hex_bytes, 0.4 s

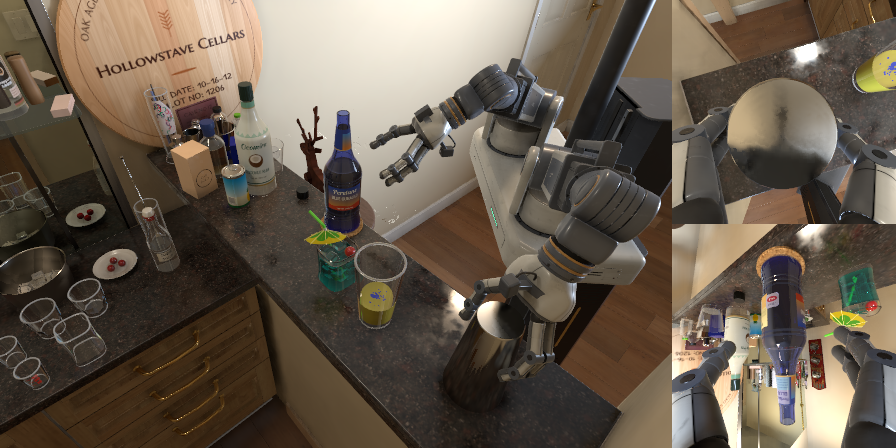R 96 460 725, -81 58 -11, 13 0 -99, 108, tips 0 -63 146, 12 62 147, -12 62 147. L 220 515 329, -39 91 -14, -35 0 94, 87, tips 0 55 146, 12 -49 147, -12 -49 147. Camera 634, 0 66 75, 100 0 0

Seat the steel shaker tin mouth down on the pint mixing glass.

7E07E37797B98D27C72428008008008008008008008008008008008008008008006998007C78008008477FF8008437FF
